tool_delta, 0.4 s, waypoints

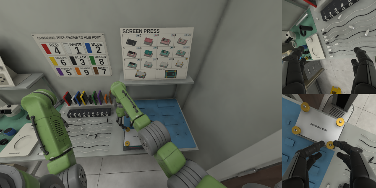R -88 605 368, 14 95 -27, -89 0 -46, 21, tips 18 -18 147, 18 18 146, -18 29 146, -18 -29 147. L -488 499 319, -46 86 21, 81 50 -29, 126, tips 18 74 147, 18 -74 146, -18 -74 146, -18 74 147. Base. Camera 723, 0 68 74, 100 0 0

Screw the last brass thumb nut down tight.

R503501501518492435501t500500500i500500500m500500500r500500500 L500500500500500500500t500500500i500500500m500500500r500500500 B500500500
